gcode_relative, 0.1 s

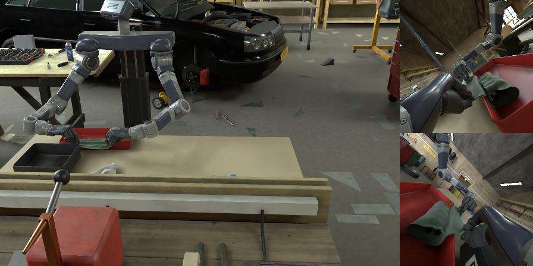R 513 -174 879, 10 61 -78, -1 79 61, 0, tips 14 39 125, 21 49 125, 6 49 127, -10 43 56, -22 42 51. L 513 -8 877, -5 -61 -79, 5 79 -61, 0, tips 14 -39 125, 25 -46 124, 8 -50 127, -10 -43 56, -22 -42 51. Base. Camera 2220 527 1744, -90 -5 -43, -5 100 -1

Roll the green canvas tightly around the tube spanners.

T1 G91 G1 X-0.8 Y-0.9 Z1.0 A-0.3 B-0.3 C-0.5 S0.0
T2 G91 G1 X0.0 Y0.6 Z2.2 A0.0 B-0.6 C0.5 S0.0
